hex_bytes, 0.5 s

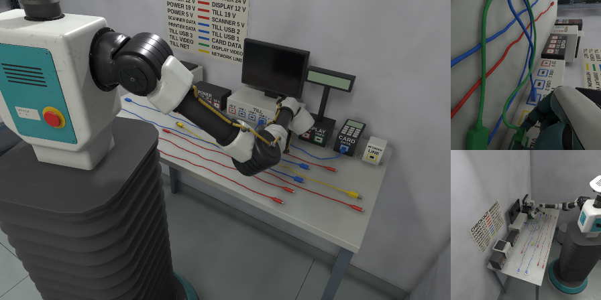R 244 652 1045, 39 66 64, -85 0 52, 8, tips 15 31 124, 15 63 125, 7 45 62, -10 43 56, -22 42 51. Base. Camera 695, 2 59 81, 100 -3 0

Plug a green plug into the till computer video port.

8097FF7F4800800800FFF8008008008008008008017FF80D800800800800800800800800800
